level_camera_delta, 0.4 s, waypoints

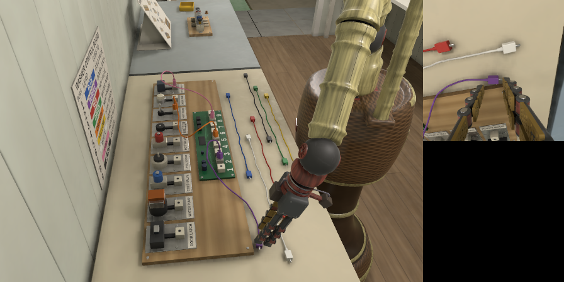R 127 747 571, -34 94 2, -7 0 -100, 36. Base. Camera 807, -1 62 79, 100 1 0

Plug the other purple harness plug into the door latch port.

R498531502500503508500 B500500500
